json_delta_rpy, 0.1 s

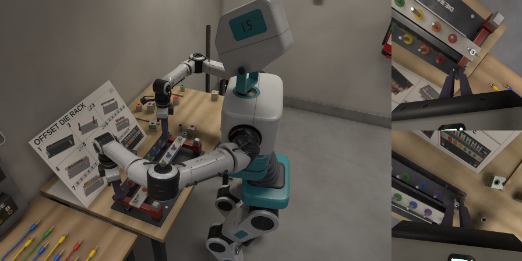R 434 -64 80, 1 1 -100, 20 -98 0, 15. L 502 322 80, 0 0 -100, -53 85 0, 14. Base. Camera 28 982 1004, 18 -75 -63, -97 -23 -1

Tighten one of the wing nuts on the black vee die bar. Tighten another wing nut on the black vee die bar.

{"right": {"rotation": {"roll": 0.0, "pitch": 0.0, "yaw": -6.0}, "grip": 0.01}, "left": {"rotation": {"roll": 0.0, "pitch": 0.0, "yaw": -12.1}, "grip": 0.00}}
